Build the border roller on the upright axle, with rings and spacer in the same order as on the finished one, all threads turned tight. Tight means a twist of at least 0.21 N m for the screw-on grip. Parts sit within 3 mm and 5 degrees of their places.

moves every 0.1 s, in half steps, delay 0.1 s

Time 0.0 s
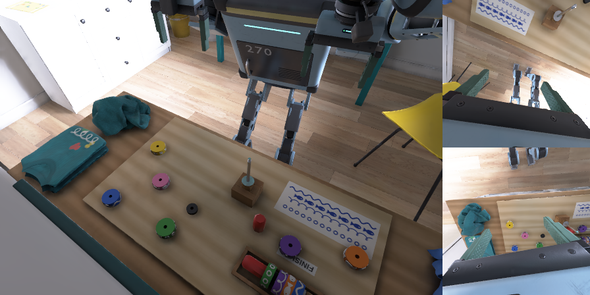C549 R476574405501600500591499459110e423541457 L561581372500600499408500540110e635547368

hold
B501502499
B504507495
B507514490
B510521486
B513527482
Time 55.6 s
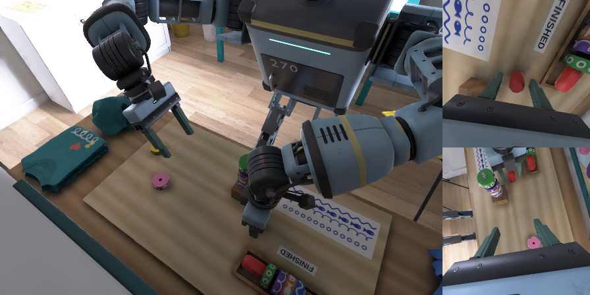C549 R474606348542587473446500416072e437561439 L520644316500600500456500410056e592563324

L500506500500500500460
L500500500500500500462
hold
hold
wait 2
L500482500
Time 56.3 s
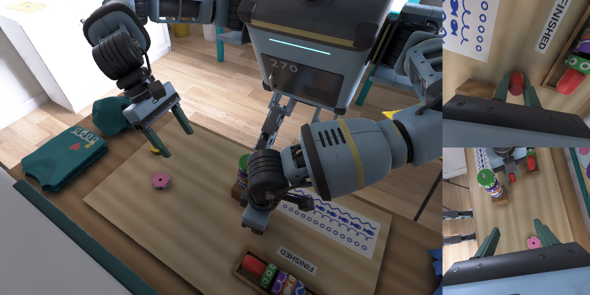C549 R474605348542587472446500416072e437561439 L520646316500600500456500410027e592564324

L500462500500502500500
L500438498500508500500
L500422500500512500500
L498410504500516500500e510454510
L498406508500518500500e506454512
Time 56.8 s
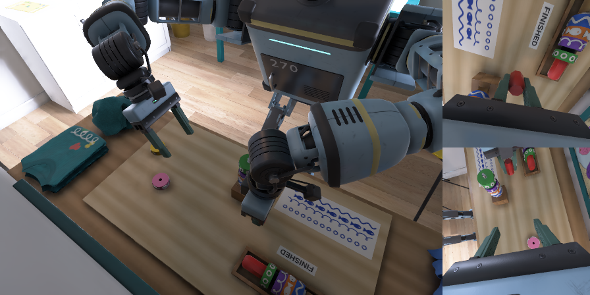C549 R474605348542587473446500416072e437561439 L520628317500600500448500414027e594556325

L495404516500520500500e505456514
L495412524500522500500e503462514
L489422538500526500500e497464516
L488442548500526500500e493470516
L490466544500522500500
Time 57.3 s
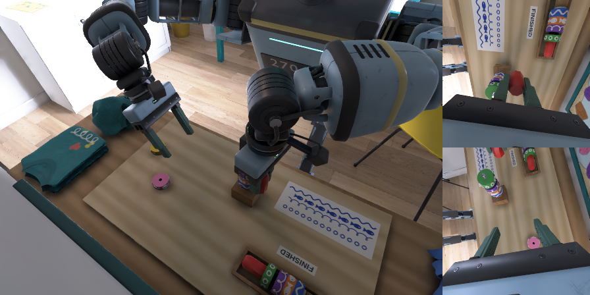C549 R474605348542587473446500416072e437561439 L518606325500600500431499428027e595546329

L493488534500516500500
L497498518
L498500506
L498500502502500500500
hold
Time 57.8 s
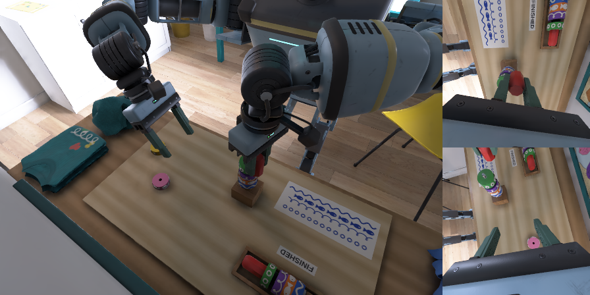C549 R474605348542587472446500416072e437561439 L517604330500600500426500433027e594545330

hold
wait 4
L497500516
L491500536
L488502546
L490504544
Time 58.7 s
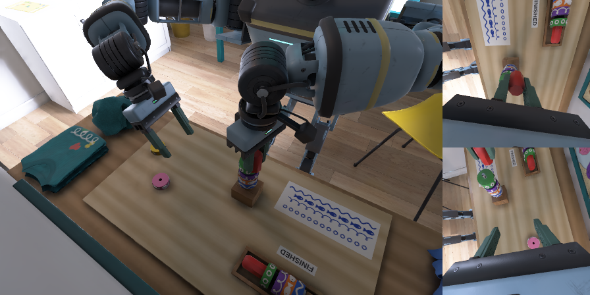C549 R474605348542587473446500416072e437561439 L516605334500600500426500433027e593544331

L493508528
L496512512
L500518504
L500520502
L500512500
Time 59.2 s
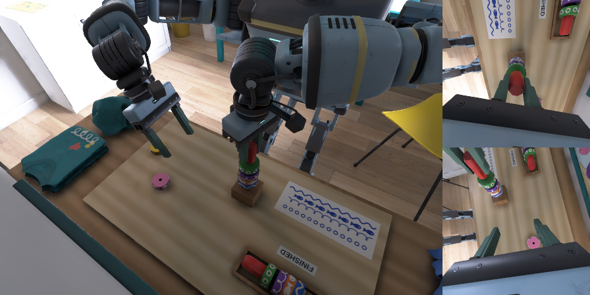C549 R474605348542587472446500416072e437561439 L514608340500600500426500433027e590545331

hold
hold
L500504500500546500500e498508496
L502504500500592500500
L500504498502610500500e504524488
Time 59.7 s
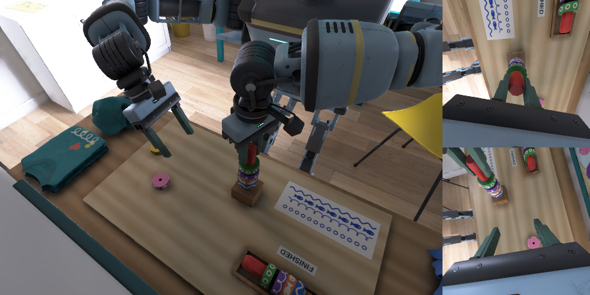C549 R474605348542587472446500416072e437561439 L514608341500600499412500452027e590547330

L500504498502612500500
L500504500500612502500e502522490
L500504500500612502500
L500504500502612502500e500520492
L498504498502612502500
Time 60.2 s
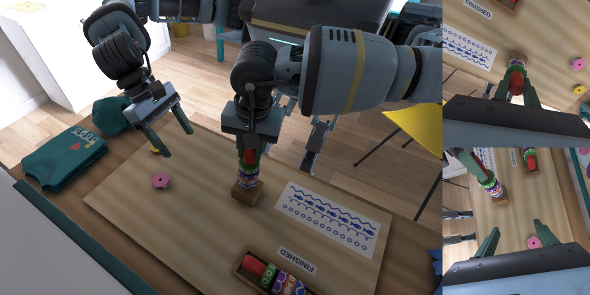C549 R474605348542587472446500416072e437561439 L515609340500600499409500542027e590551328

L498504500502612502500
L498504500502612502500e500518494
L498504500502612502500
L498504500502610502500
L498504500502612502500e500520494
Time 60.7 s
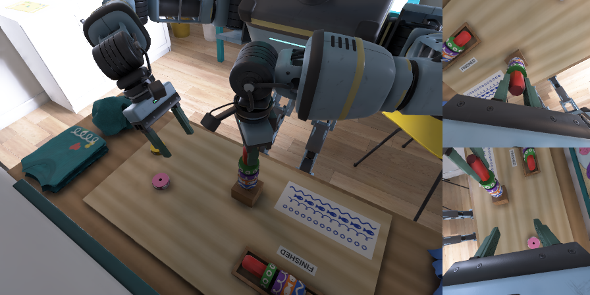C549 R474605348542587472446500416072e437561439 L515609340500600499490501600027e590556327

L498504502502612502500
L498504502502612502500
L498502502502612502500e500516496
L498502502502612502500
L498502502502612502500
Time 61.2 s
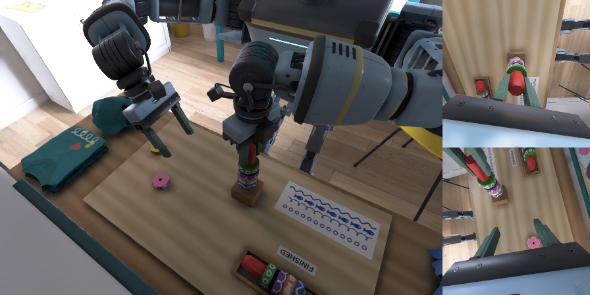C549 R474605348542587472446500416072e437561439 L515609340500600499586500550027e589561325

L500502502502612502500e500516496
L500502502502612502500
L500502502504612500500e500512498
L500502502502610500500
L500502502502610500500
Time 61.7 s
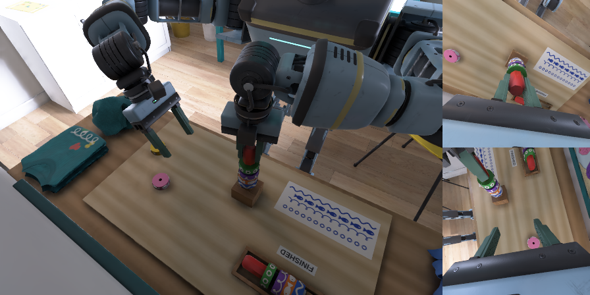C549 R474606348542587472446500416072e437561439 L515609340500600499592500460027e589564325

L500502500502610500500e498512498
L500502500502610500500
L500502500502604500500e498506498
L500502500502566500500
hold
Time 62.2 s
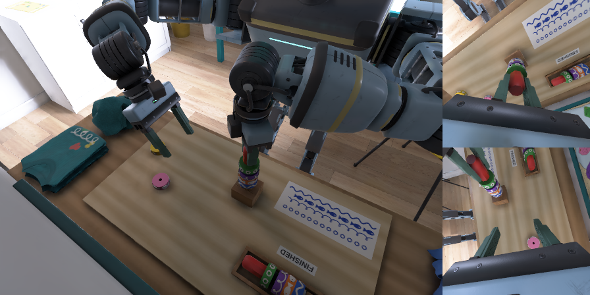C549 R474606348542587473446500416072e437561439 L514609340500600499508499400027e589567325

hold
hold
L500502502500500500512
hold
L500502500
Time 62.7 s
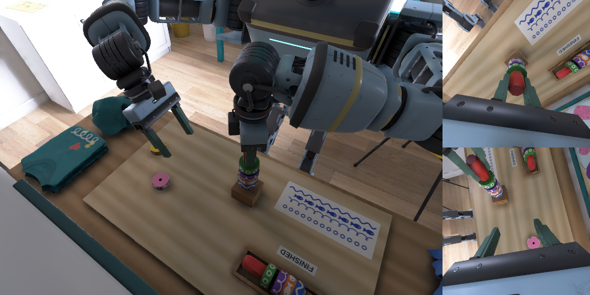C549 R474605348542587472446500416072e437561439 L514609340500600499503499400039e589567325

hold
L500500500502490500500
L500498500500452500500
L500496500500412498500
L500498500500392498500e502488502
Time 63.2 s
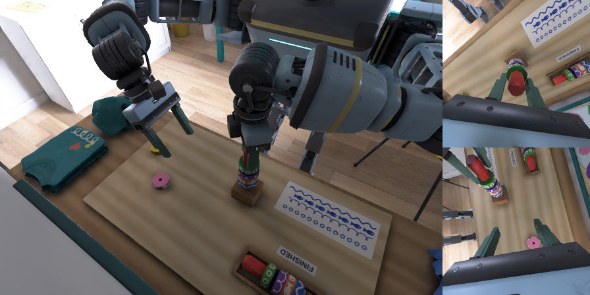C549 R474605348542587472446500416072e437561439 L514609340500600500537500407039e588567325

L500500500500388500500
Re500498500 L502500500500388500500e504484502
L500502500500388498500
L500500500500388498500
L500500500500388498500e504488502
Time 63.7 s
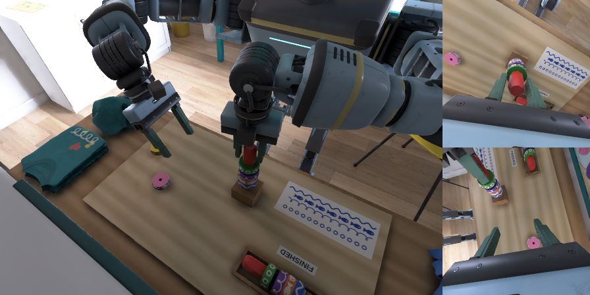C549 R474605348542587472446500416072e437561439 L514609340500600500597500476039e589564325

L500498500500388500500
L500498500498388498500e502482504
L500500500500388498500
L500502500500388500500e500482504
L500502500500388500500
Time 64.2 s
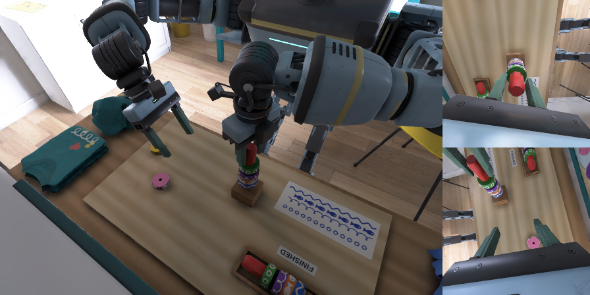C549 R474605348542587472446500416072e437561439 L514609340500600500560500580039e590560326

L500498500500388498500
L500500500500388498500e502486504
L500500500500388498500
L500500500500388500500e502478506
L500500500500388500500
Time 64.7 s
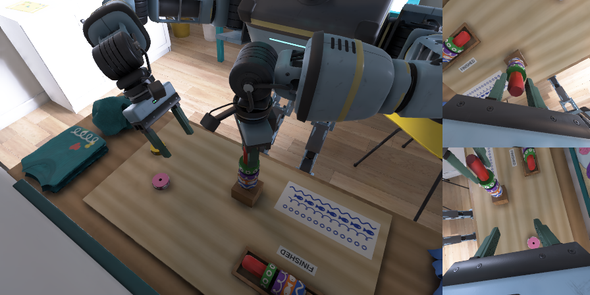C549 R474605348542587472446500416072e437561439 L514609340500600500460500592039e590555327

L500498500500388500500
L500502500500388498500e500480508
L500500500500388498500
L500500500500388498500
L500500500500388500500e502474510
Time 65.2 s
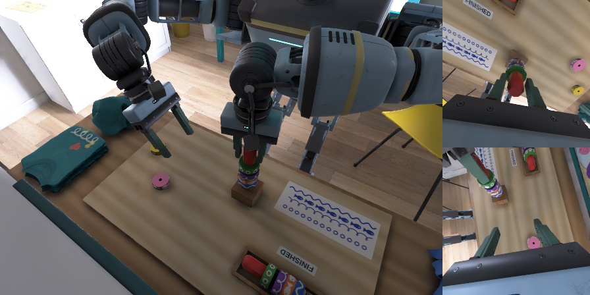C549 R474605348542587472446500416072e437561439 L515609340500600500401500510039e590550329

L500500500500388500500
L500498502500388498500
L500500500500396498500e496478512
L500500500498434500500
L500500500498476500461
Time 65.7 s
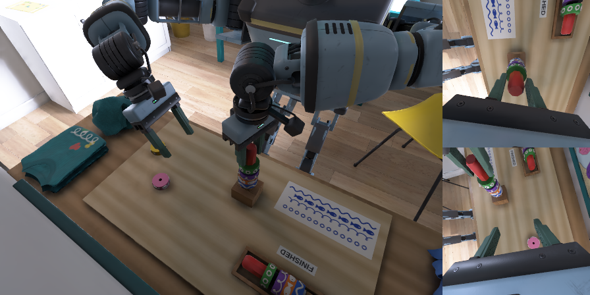C549 R474606348542587473446500416072e437561439 L514609340500600500431500427039e590544332

hold
hold
hold
L500500500500510500500
L500500500502548500500
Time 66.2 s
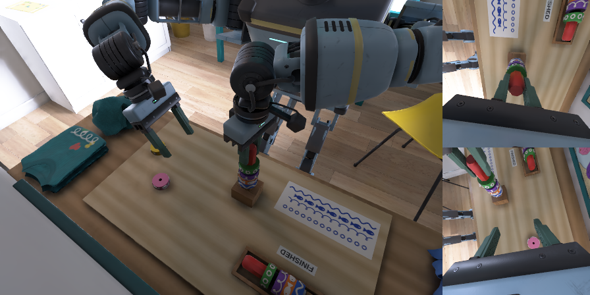C549 R474605348542587472446500416072e437561439 L514609340500600499432500427027e590544332

L500502500502590500500
L500502500502610502500e504522488
L500502500502614502500
L500502500500614502500
L500500500502614502500e502524490
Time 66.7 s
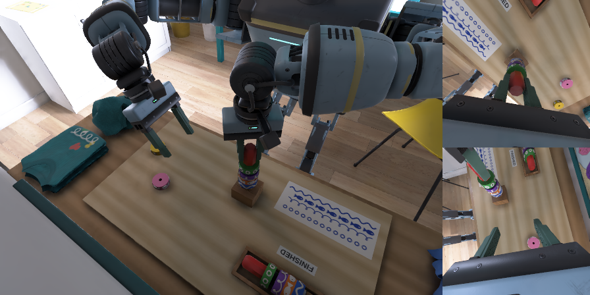C549 R474605348542587472446500416072e437561439 L515609340500600500400500506027e590549329

L498500500502614502500
L498500500500614502500e500516494
L498500500500614502500
L498500500502614502500
L498500500502614502500e500520494
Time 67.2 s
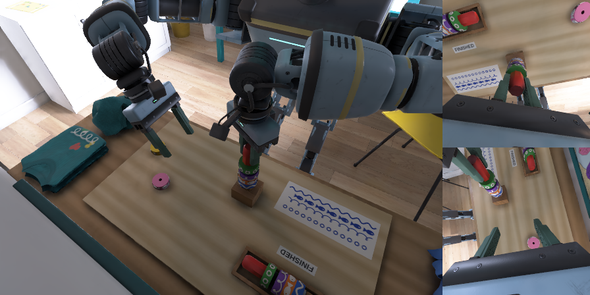C549 R474605348542587472446500416072e437561439 L515609340501600500468501595027e590556327

L498500502502614502500
L500500502502614502500e498514496
L500500502502616502500
L500500502502616502500
L498500502502614502500e500516496
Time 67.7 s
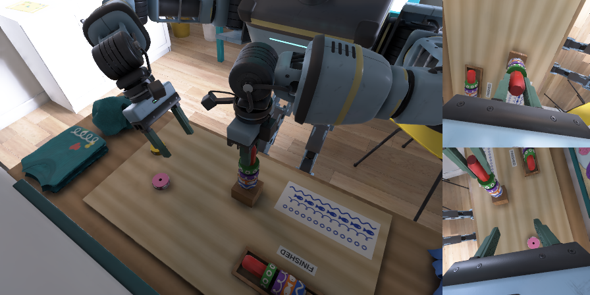C549 R474605348542587472446500416072e437561439 L515609340500600499568500573027e589561326

L498500502502614502500
L500500502502614502500e498510498
L500500502502614502500
L500500502502614502500
L500500500502614500500e498512498
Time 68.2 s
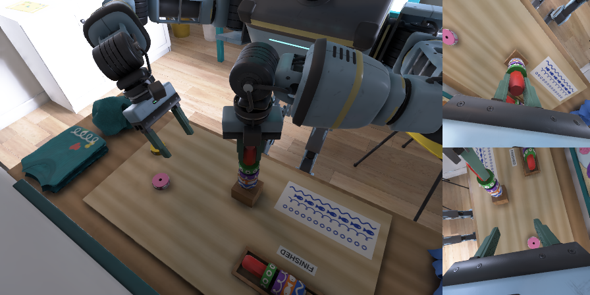C549 R474606348542587473446500416072e437562439 L515609340500600499599500485027e589563325

L500500500502614500500
L500500502502614502500
L500500502502614502500e500510498
L500500500502614500500
L500500500502606500500
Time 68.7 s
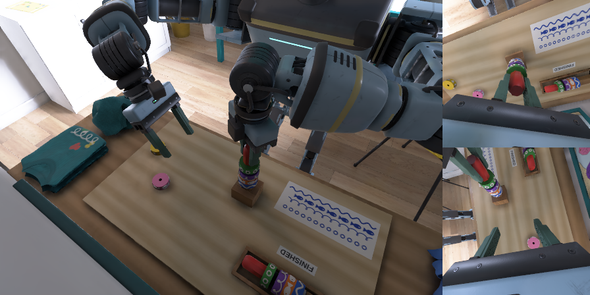C549 R474605348542587472446500416072e437561439 L515609340500600499534499406027e589567325

L500500500502566500500
L500500500500524500500
hold
hold
L500500500502500500512
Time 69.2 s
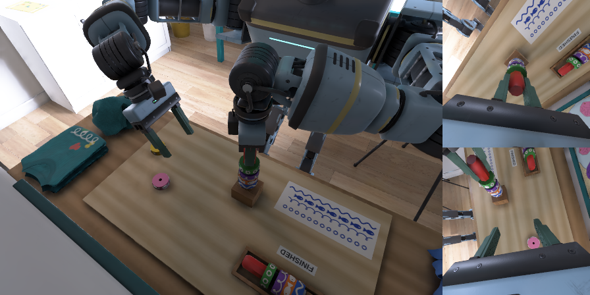C549 R474605348542587472446500416072e437561439 L515609340500600499494499400027e588569324

hold
hold
hold
L500500500500492500500e504492500
L500500500500454500500e504486500
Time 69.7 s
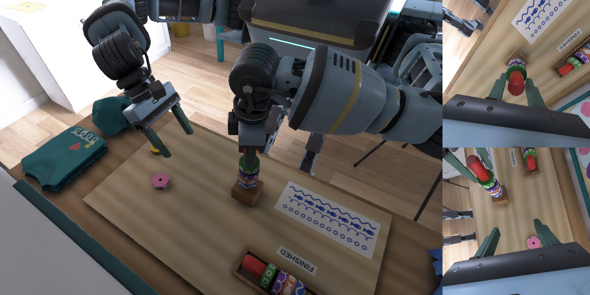C549 R474605348542587472446500416072e437561439 L515609340500600500496500400039e589568324

L500498500498412500500
L500500500500392498500
L500500500500388498500
L500500500500388498500e502488502
L500500500500388500500
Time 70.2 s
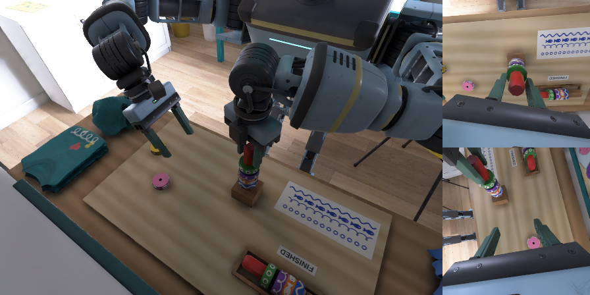C549 R474605348542587472446500416072e437561439 L515609340500600500579500439039e589566325

L500500500500388500500e504484502
L500502500500388498500
L500498500500388498500
L500500500500388498500e504486502
L500500500500388498500
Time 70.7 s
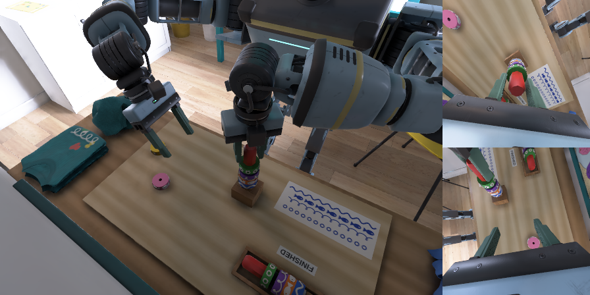C549 R474605348542587472446500416072e437561439 L515609340500600500592500539039e589562325

L500498500498388500500
L500502502500388498500e502484504
L500500500500388498500
L500500500500388500500
L500500500500388500500e502482504
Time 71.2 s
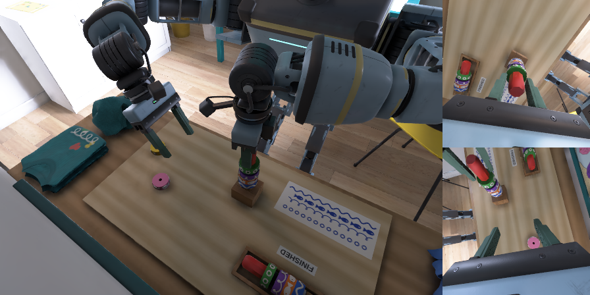C549 R474605348542587472446500416072e437561439 L514609340500600500511500599039e590559326

L500500500500388498500
L500498500500390498500e502480506
L500502500500390498500
L500500500500388500500e504480506
L500500500500388500500
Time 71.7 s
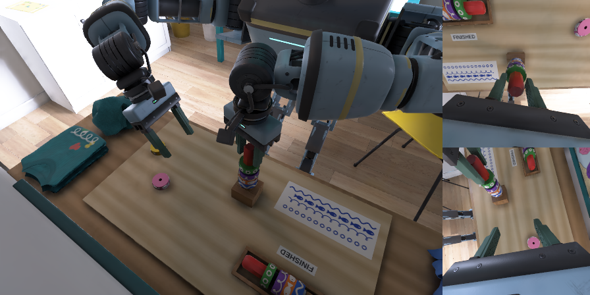C549 R474605348542587472446500416072e437561439 L514609340500600500419500559039e590553328

L500498500500388498500e500480508
L500500500500388498500
L500500500498388500500e498476510
L500500500498388500500
L500500502500396500500e498474512
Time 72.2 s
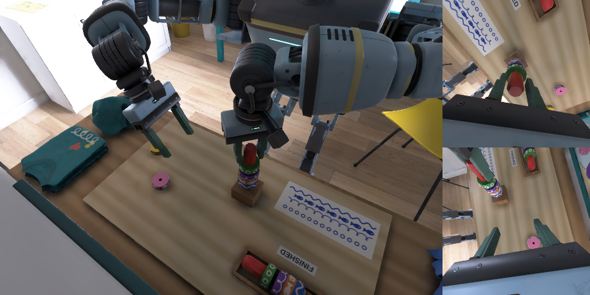C549 R474605348542587472446500416072e437561439 L514609340500600499409500458039e590547330

L500502500500436500500
L500500500500478500461
hold
L500498500500500500500
hold
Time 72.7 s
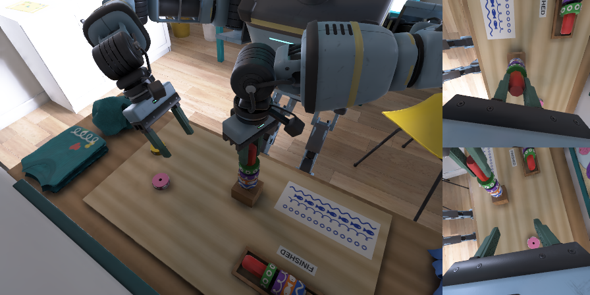C549 R474605348542587472446500416072e437561439 L515609340500600500425500434027e590545331

L500498500500508500500
L500500500500548500500
L500500500500588500500
L500500500502608500500e502522490
L500500500502612502500
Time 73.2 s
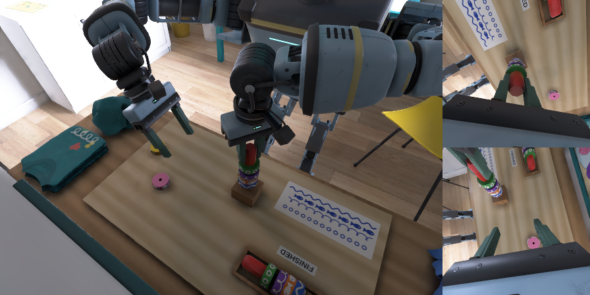C549 R474605348542587472446500416072e437561439 L515609340500600500401500484027e590549329

L500500500500612502500
L498500500500612502500e502520492
L498500500502612502500
L498500500502612502500e502516494
L498500500500612502500
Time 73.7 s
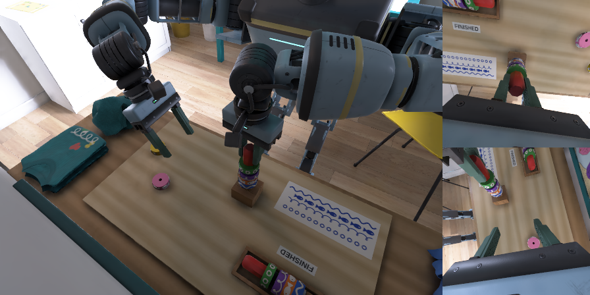C549 R474605348542587472446500416072e437561439 L515609340501600500429501571027e590554328

L498500500500612502500
L498500500502612502500e502518494
L498500500502612502500
L498498502502612502500
L498498502502612502500e502514496
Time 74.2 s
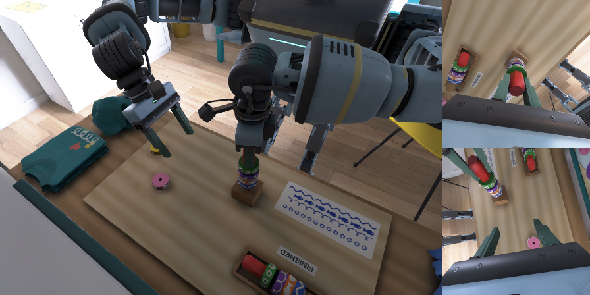C549 R474605348542587472446500416072e437561439 L515609340501600499527501596027e589558326

L500498502502612502500
L500498502502614502500e504512496
L500500502502614502500
L500500502502612502500
L500498502502612502500e498510498
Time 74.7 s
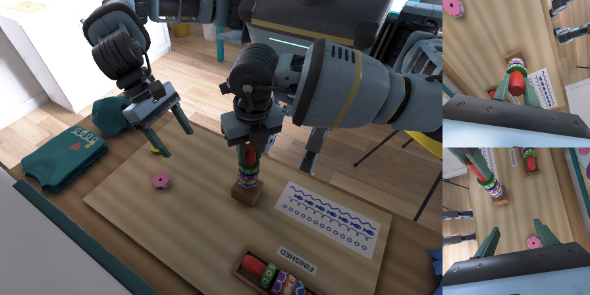C549 R474605348542587472446500416072e437561439 L515610340500600499599500513027e589564325

L498498502504612500500
L500498502502612500500
L500498502502612502500e500510498
L500498500502612502500
L500498500502612500500
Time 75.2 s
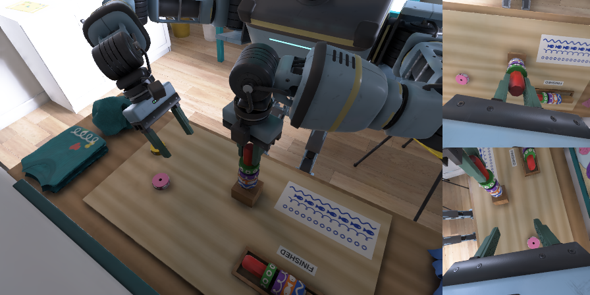C549 R474605348542587473446500416072e437561439 L515610340500600499560499420027e589567325

L500500502502612500500e496506500
L500500502502604500500
L500498500502566500500
hold
hold
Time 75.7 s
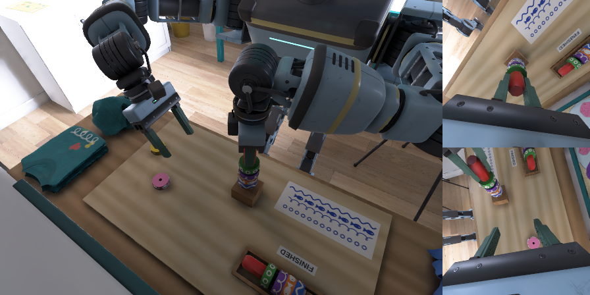C549 R474606348542587472446500416072e437561439 L514610340500600500493500400027e588568325

L500498502500500500500
hold
L500498500500500500512
hold
hold
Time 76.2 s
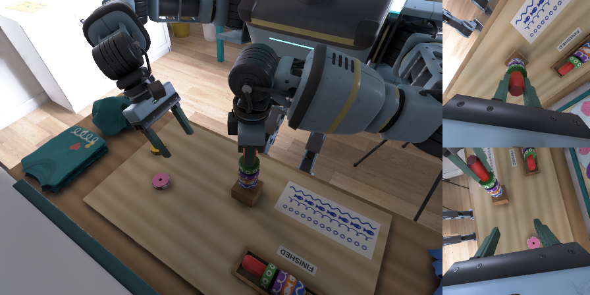C549 R474605348542587472446500416072e437561439 L514609340500600499493499400034e588568325

hold
L502502500502492500500
L502502500500454500500
L500500500500412500500e502490500
L500500500500392500500
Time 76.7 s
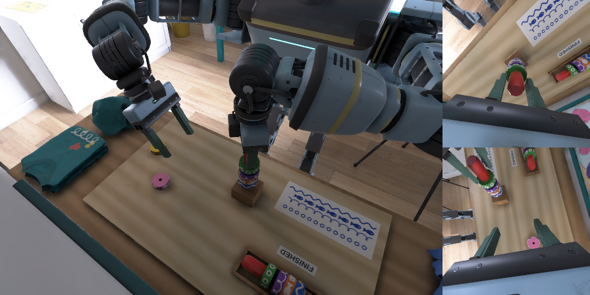C549 R474606348542587473446500416072e437561439 L514610340500600500527500404039e589567325

L500500500500388498500
L500500500500388498500e502488502
L500500500500388498500
L500498500500388500500e502486502
L500502500500388500500
